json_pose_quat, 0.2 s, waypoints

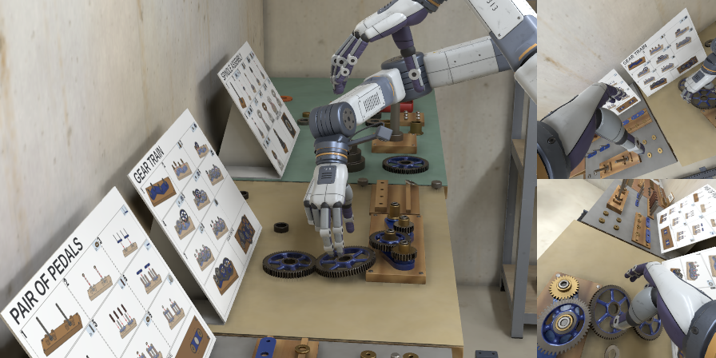R 506 125 74, -17 0 -98, 20 98 -4, 86, tips 15 -4 124, 24 98 126, 7 97 125, -10 41 66, -21 39 59. L 440 337 417, 0 0 -100, -100 0 0, 96, tips 15 12 123, 21 -106 124, 4 -106 125, -13 -107 122, -28 -104 102. Base. Camera 415 1651 727, 14 -93 -33, -99 -14 -2
{"right": {"position": [0.506, 0.125, 0.074], "rotation": [0.086, -0.104, -0.991, 0.010], "gripper": 0.086, "thumb": [0.015, -0.004, 0.124], "index": [0.024, 0.098, 0.126], "middle": [0.007, 0.097, 0.125], "ring": [-0.010, 0.041, 0.066], "little": [-0.021, 0.039, 0.059]}, "left": {"position": [0.440, 0.337, 0.417], "rotation": [0.000, 0.707, -0.707, 0.000], "gripper": 0.096, "thumb": [0.015, 0.012, 0.123], "index": [0.021, -0.106, 0.124], "middle": [0.004, -0.106, 0.125], "ring": [-0.013, -0.107, 0.122], "little": [-0.028, -0.104, 0.102]}, "base": [0.000, 0.000, 0.000]}

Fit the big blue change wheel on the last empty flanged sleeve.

{"right": {"position": [0.506, 0.126, 0.067], "rotation": [0.084, -0.102, -0.991, 0.009]}, "left": {"position": [0.441, 0.337, 0.417]}}
